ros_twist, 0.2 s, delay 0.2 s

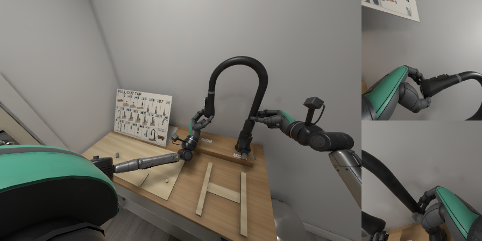R 631 17 1031, 17 90 -41, 98 -18 1, 18, tips 24 28 124, 23 62 124, 6 60 122, -10 43 56, -22 42 51. L 596 210 1008, 61 -57 55, -69 -72 1, 43, tips 18 -18 124, 23 -78 126, 5 -76 126, -10 -43 56, -22 -42 51. Base. Head 32 31. Camera 119 47 1338, 67 46 -59, 53 -84 -5

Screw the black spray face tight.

right_twist: {linear: {x: 0.000, y: 0.000, z: 0.000}, angular: {x: 0.00, y: 0.00, z: 0.00}}
right_gripper: {position: 0.003}
right_thumb: {thumb_x: 0.000, thumb_y: 0.000, thumb_z: 0.000}
right_index: {index_x: 0.000, index_y: 0.000, index_z: 0.000}
right_middle: {middle_x: 0.000, middle_y: 0.000, middle_z: 0.000}
right_ring: {ring_x: 0.000, ring_y: 0.000, ring_z: 0.000}
right_little: {little_x: 0.000, little_y: 0.000, little_z: 0.000}
left_twist: {linear: {x: -0.001, y: 0.000, z: -0.002}, angular: {x: 0.01, y: 0.00, z: 0.59}}
left_gripper: {position: 0.028}
left_thumb: {thumb_x: 0.000, thumb_y: 0.000, thumb_z: 0.000}
left_index: {index_x: 0.000, index_y: 0.000, index_z: 0.000}
left_middle: {middle_x: 0.000, middle_y: 0.000, middle_z: 0.000}
left_ring: {ring_x: 0.000, ring_y: 0.000, ring_z: 0.000}
left_little: {little_x: 0.000, little_y: 0.000, little_z: 0.000}
cmd_vel: {linear: {x: 0.000, y: 0.000}, angular: {z: 0.00}}
head: {pan: 0.00, tilt: 0.00}
